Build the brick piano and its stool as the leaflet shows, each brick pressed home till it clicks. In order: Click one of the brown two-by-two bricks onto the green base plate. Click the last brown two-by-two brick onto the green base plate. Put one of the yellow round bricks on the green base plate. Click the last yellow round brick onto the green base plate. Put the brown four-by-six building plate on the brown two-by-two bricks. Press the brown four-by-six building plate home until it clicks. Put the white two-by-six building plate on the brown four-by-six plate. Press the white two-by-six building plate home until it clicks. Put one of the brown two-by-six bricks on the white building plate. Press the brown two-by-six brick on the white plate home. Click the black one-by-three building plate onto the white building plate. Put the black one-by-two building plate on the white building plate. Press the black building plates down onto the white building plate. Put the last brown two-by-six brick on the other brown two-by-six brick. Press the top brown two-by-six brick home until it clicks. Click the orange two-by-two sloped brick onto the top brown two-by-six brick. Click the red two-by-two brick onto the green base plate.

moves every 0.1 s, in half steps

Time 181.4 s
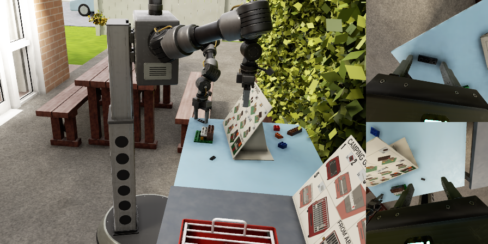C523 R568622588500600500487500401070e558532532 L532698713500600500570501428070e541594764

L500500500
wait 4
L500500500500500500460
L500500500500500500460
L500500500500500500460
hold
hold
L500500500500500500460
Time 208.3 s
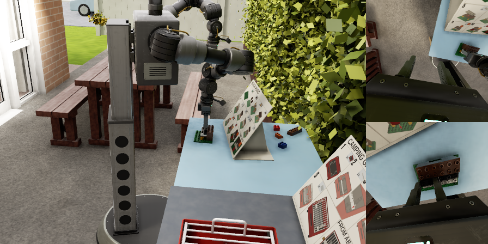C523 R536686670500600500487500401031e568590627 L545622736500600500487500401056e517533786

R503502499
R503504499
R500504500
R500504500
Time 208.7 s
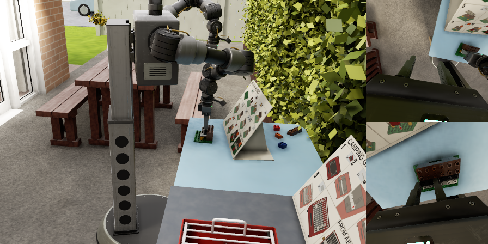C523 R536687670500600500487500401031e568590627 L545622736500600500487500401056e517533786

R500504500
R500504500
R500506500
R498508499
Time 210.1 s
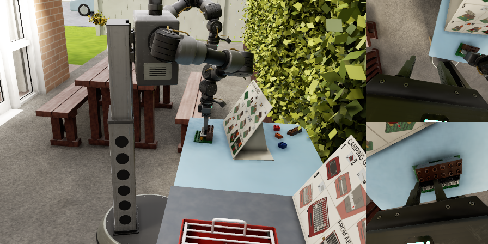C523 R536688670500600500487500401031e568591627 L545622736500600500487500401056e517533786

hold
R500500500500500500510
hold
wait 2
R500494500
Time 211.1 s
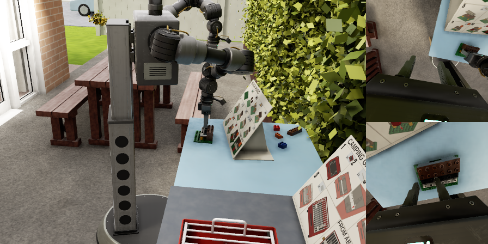C523 R536685670500600500487500401041e569589627 L545622736500600500487500401056e517533786

R496496479
R494502469
R494504464
R495504472500500500505
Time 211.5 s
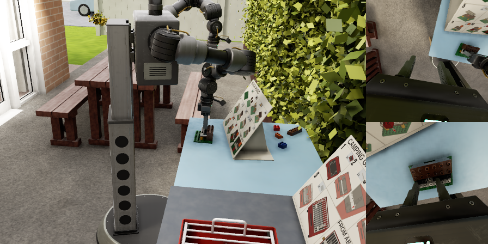C523 R535685665500600500487500401041e570589623 L545622736500600500487500401056e517533786

R497504483
hold
hold
R500502500
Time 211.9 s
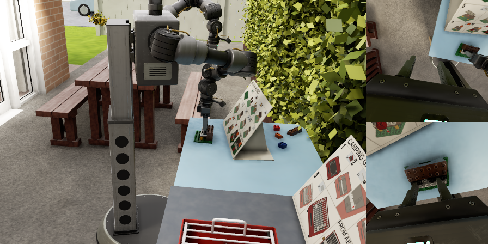C523 R535685663500600500487500401046e571590622 L545622736500600500487500401056e517533786

R500506500
R500510500
R500510500
R500508500
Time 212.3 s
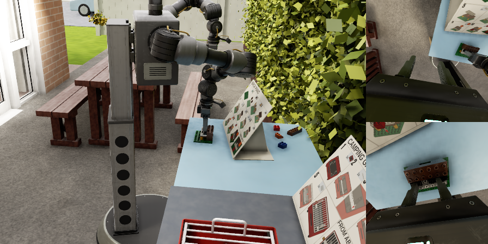C523 R535687663500600500487500401046e570591622 L545622736500600500487500401056e517533786

R500510500
R500512500
R500514500
R500516500
hold
R500514500
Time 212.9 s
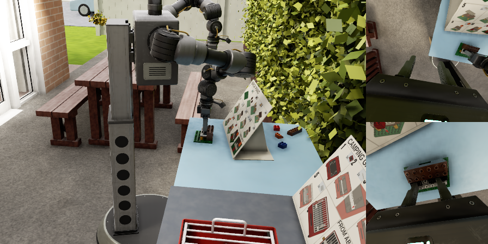C523 R535687663501600500487500401046e570591622 L545622736500600500487500401056e518533786

R500512500
R500508500
R500504500
R500502500
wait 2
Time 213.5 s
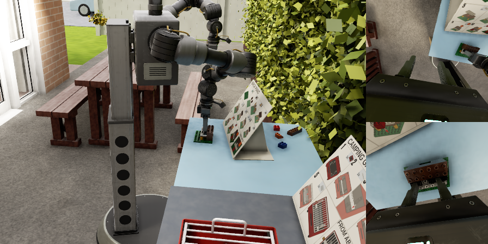C523 R535687663500600500487500401046e570591622 L545622736500600500487500401056e517533786

R502472496 L500500500500462500500
R505442489e516450494 L502500501500422500500
R515422467e528432471 L500500500500398500500
R524424443e535416452 L500498500500398500500
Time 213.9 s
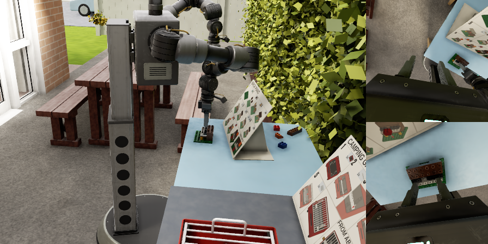C523 R536677660500600500487500401046e573583620 L545622736500600500529500404056e517533786

R535430422e537408431 L499498497500398500500
R540432411e533414416 L501500498500396500500
R540434406e529426401 L501500498500398500500
R540432406e522428387 L500500500500396500500
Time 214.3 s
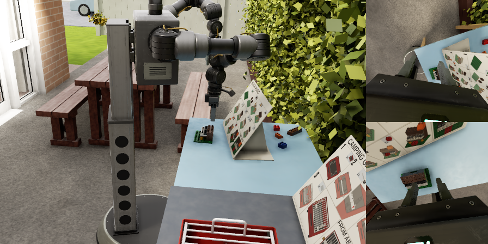C523 R543663644500600500487500401046e580567604 L545622736500600500584500446056e518533786

R540432406e513430383 L498500499500398500500
R540434406e504432379 L498500499500398500500
R541432409 L500498500500398500500
R541434409 L500500500500398500500
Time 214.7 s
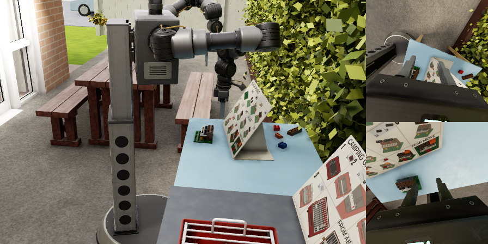C523 R552650625500600500487500401046e581553580 L545622736500600500599500514056e518532786

R541434409 L500502500500398500500e499498497
R541434409 L500500500500402500518
R540432406 L498498499500420500500
R539434408 L499498497500442500536
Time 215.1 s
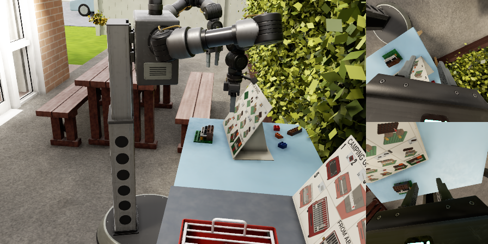C523 R560636607500600500488500401046e573542554 L545622736500600500570500571058e518532786

R538436410e434458387 L498500499500454500500
R537440418e433456406 L500502500500458500537
R530452434e445466432 L500500500500460500500
R521464453e460480452 L500500500500462500500
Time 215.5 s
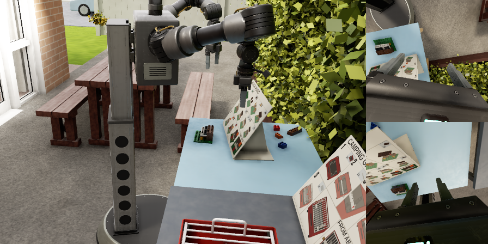C523 R567625591500600501488501401046e561534534 L545622736500600500546500589110e518532786

R511482476e481492478 L499500502500474500500
R506494492e494496493
hold
L502500501
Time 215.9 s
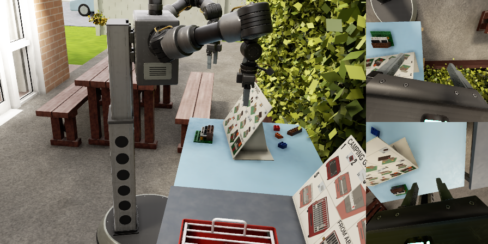C523 R569622588500600500488500401046e558533531 L545622736500600500535500594110e518532786

hold
hold
hold
B500500497
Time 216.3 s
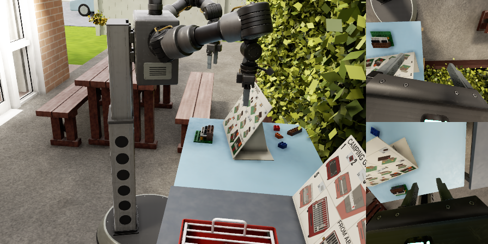C523 R568622588500600500487500401046e558533531 L545622736500600500535500594110e518532786

B501500490
B502500478
R499500497 B502500467
B503500456
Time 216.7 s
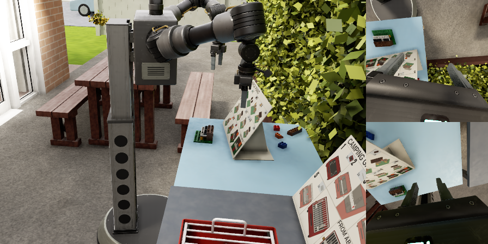C523 R564622580500600500480500402046e552533526 L552622730500600500542500591110e526532782

L500498496 B503500446
R499500496 L501500496 B504500439
R499500498 B505500432
L500500498 B505500427
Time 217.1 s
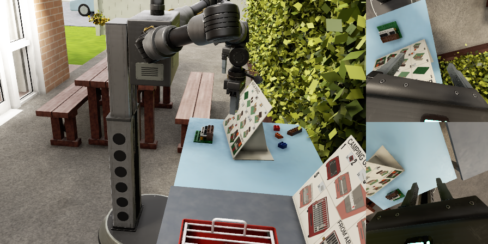C523 R552622561500600500462500408046e530533511 L569622710500600500559500581110e552532768

B505500423
B505500421
B505500420
B505500423
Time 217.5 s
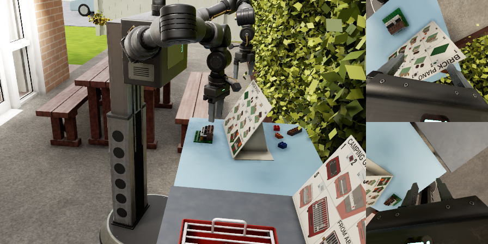C523 R531622542500600500441500419046e499533498 L583622683500600500576500565110e580532743

B505500426
B505500430
B505500437
B504500446
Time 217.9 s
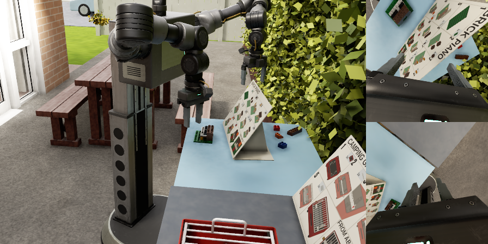C523 R511622529500600500426500432046e469533493 L589622657500600500587500549110e599532716

B503500455
B502500465
L499500504 B502500477
R503500503 B501500489
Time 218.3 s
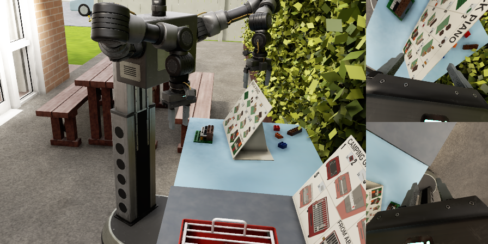C523 R500622525500600500420500440046e454533493 L590622645500600500592500540110e607532700

L501500504
hold
hold
hold
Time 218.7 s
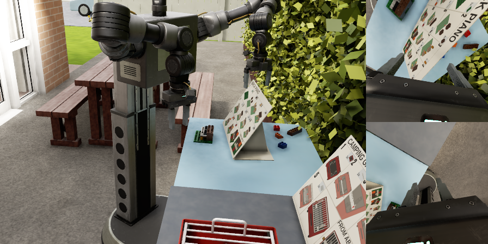C523 R501622526500600500420500440046e453533493 L591622645500600500592500540110e607532700

hold
L500500500
hold
hold
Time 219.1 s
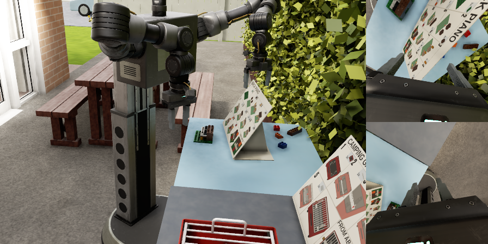C523 R501623526500600500420500440046e453533493 L591622646500600500592500540110e607532700

hold
hold
L503498503
L522486517500498500500
L546472534500496500500e484486552
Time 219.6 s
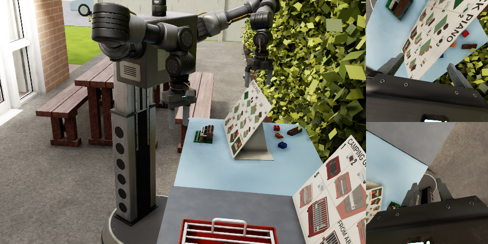C523 R501623525500600500420500440046e453533493 L593621647500600500591500541110e607532702

L570466552500494500500e476480570
L583468564500492500500e476492576
L591488567500490500500e483514571
L591512567500490500500e490530558
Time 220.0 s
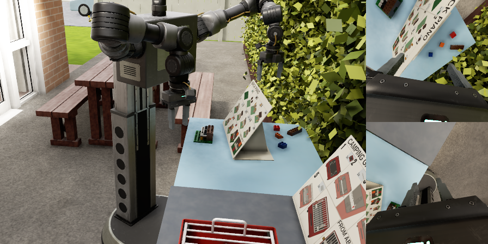C523 R501622526500600500420500440046e453533493 L610616660499600500589501546110e603531717

L584546561502488499500
L574570552502488499500
L560592543501488497500
L548602535501490497500
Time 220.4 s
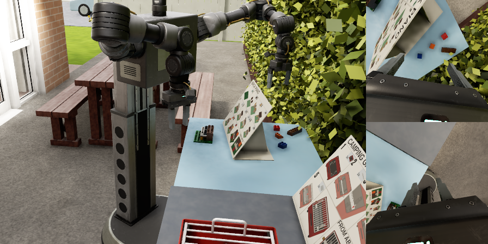C523 R501622526500600500420500440046e453533493 L624631670499600500585500553110e603541723

L540610530501490497500
L536612527499490498500e513568501
L536614525499490498500e513578499
L536614527499492498500e510582498
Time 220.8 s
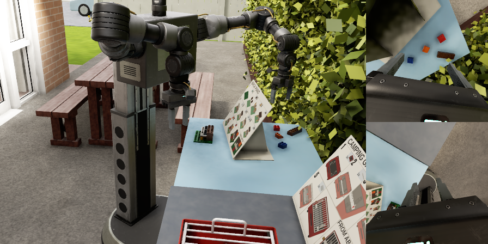C523 R501623526500600500420500440046e453533493 L631652675499600500581500558110e606554723

L536614527499492498500e509578494
L534614525499492498500e509566486
L533612524499492498500
L532608522499492498500
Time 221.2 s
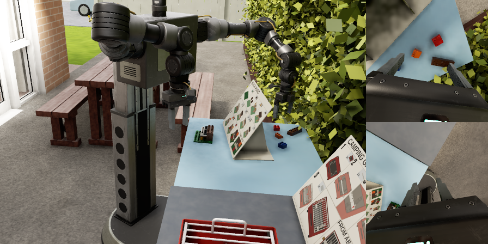C523 R501622526500600500420500440046e453533493 L638675681499600501578500563110e608567720

L526590518499494498500
L520566513499496498500
L511536506
L503514501
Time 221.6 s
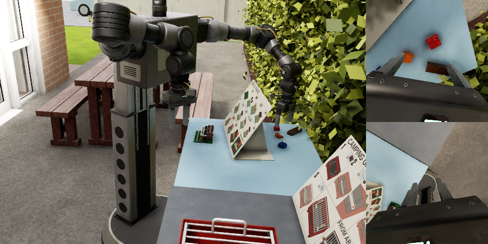C523 R501622526500600500420500440046e453533493 L642686683500600500577500564110e609575716

hold
hold
hold
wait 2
L510508494
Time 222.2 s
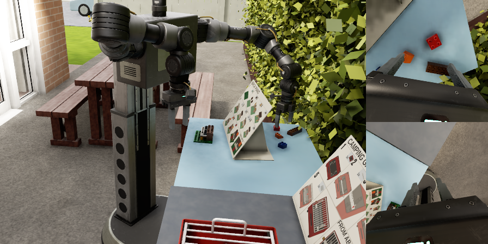C523 R501622526500600500420500440046e453533493 L641686683500600500577500564110e609575716

L521514487
L525520488
L524520495
L525518503
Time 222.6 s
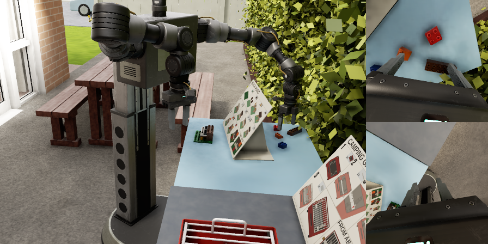C523 R501623525500600500420500440046e453533493 L646690681500600500577500564110e610578711

L529512508
L532506509
L535502506
L534502504
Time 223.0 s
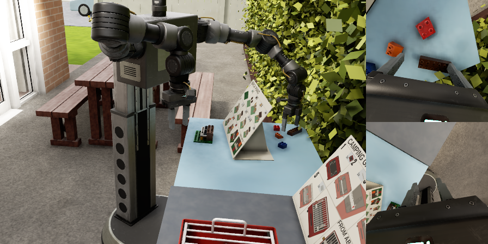C523 R501622526500600500420500440046e453533493 L652691683500600500577500564110e611581706

L531502503
L526500505
L521500505
L517502504
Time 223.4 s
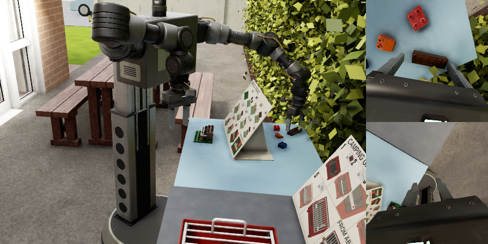C523 R501622526500600500420500440046e453533493 L657692683500600500577500564110e611583702

L512506504
L505514502
L501520502
L500522500
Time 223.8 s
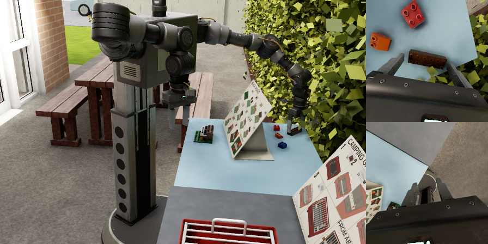C523 R501623526500600500420500440046e453533493 L659694684500600500577500564110e611586700

L500520500
hold
hold
hold
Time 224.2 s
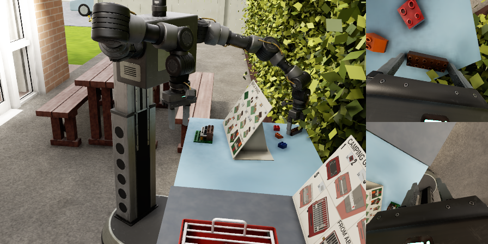C523 R501622526500600500420500440046e453533493 L659697684500600500577500564110e611588698

L500500500
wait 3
L500500500500500500460
L500500500500500500460
L500500500500500500460
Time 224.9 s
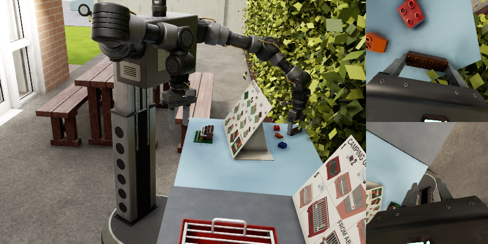C523 R501622526500600500420500440046e453533493 L659697684500600500577500564095e611588698

L500500500500500500460
L498500501500500500490
L498500501500500500490
L500500500500498500490
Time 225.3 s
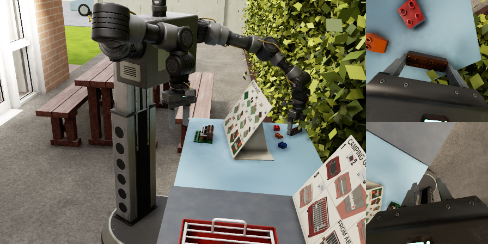C523 R501622526500600500420500440046e453533493 L659697684500600500576500564094e611588698

hold
hold
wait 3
L498498501
L496496500500502500500
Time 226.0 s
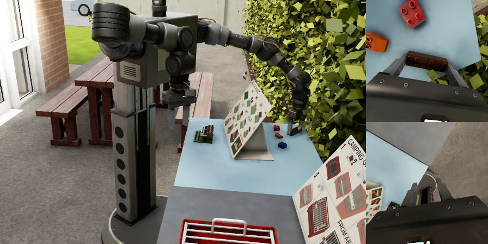C523 R501623526500600500420500440046e453533493 L659697684500600500576500565094e611588698

L490496497
L483496494
L479498495
L478498498
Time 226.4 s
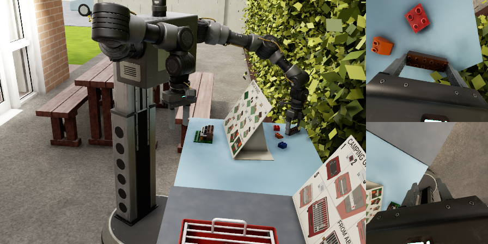C523 R501622526500600500420500440046e453533493 L655696683500600500577499564094e611586701

L476498499
L475496497
L478490498
L480484497
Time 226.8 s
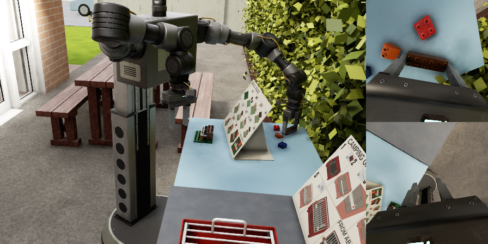C523 R501622526500600500420500440046e453533493 L651695682501600500577499564094e610584706

L479476495
L478472494
L475470491
L475472491
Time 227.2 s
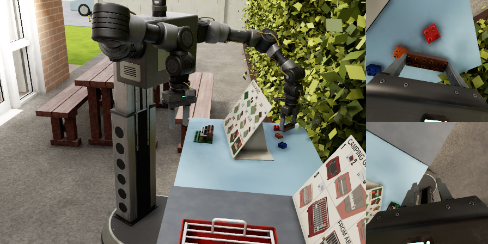C523 R501622526500600500420500440046e453533493 L646690681501600500577500564094e610580710

L474476489
L475482491501500502500
L484490491
hold
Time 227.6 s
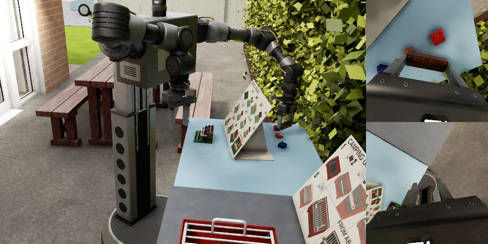C523 R501622526500600500420500440046e453533493 L642687679500600500577500564094e610578713

hold
hold
L498500501
L498500501
L495484498500506500500
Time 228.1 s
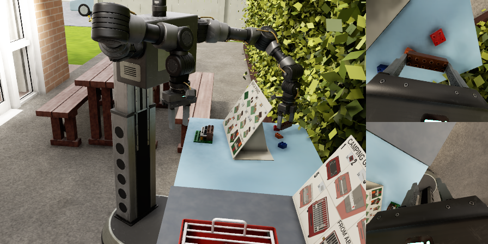C523 R501622526500600500420500440046e453533493 L642687679500600500577500564094e610577713

L489456489500518500500
L482426481500530500500
L473408476500538500500
L471402475500540500500
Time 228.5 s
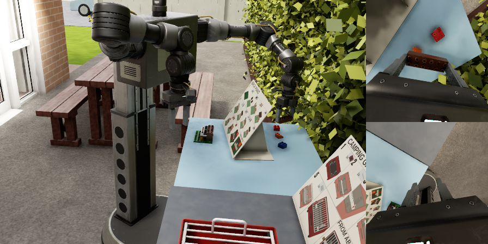C523 R501622526500600500420500440046e453533493 L639674676500600500587500550094e609570717

Re499500498 L473398474500542500500e497442514
L473400476501542502500
L473400474501544502500
L472398472501544502500
